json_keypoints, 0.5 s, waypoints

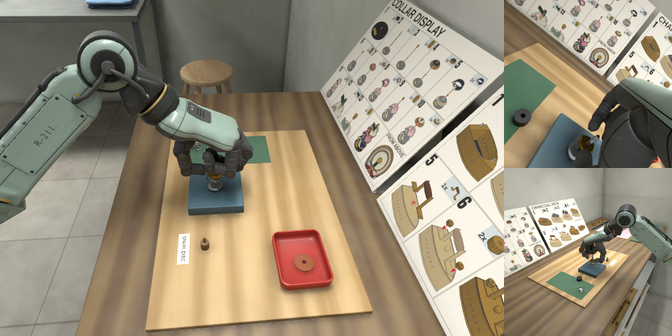R 773 123 64, 5 -1 -100, 98 -20 5, 18, tips 23 30 130, 23 80 131, 8 53 82, -14 48 75. Camera 685 -341 480, 24 72 -65, 96 -30 3
{"arm": {"points": [767.5, 124.7, 183.5, 754.8, 127.0, 62.7, 791.9, 119.3, 64.6], "thumb": [22.5, 29.7, 129.6], "index": [23.1, 80.2, 130.8], "middle": [8.2, 53.3, 82.3], "ring": [-13.5, 48.5, 74.6]}}

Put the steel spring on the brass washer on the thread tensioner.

{"arm": {"points": [767.5, 125.7, 210.9, 755.6, 127.8, 90.1, 791.1, 120.5, 91.9], "thumb": [22.5, 31.7, 128.6], "index": [22.8, 81.1, 130.1], "middle": [8.2, 52.3, 89.5], "ring": [-13.5, 48.2, 79.7]}}
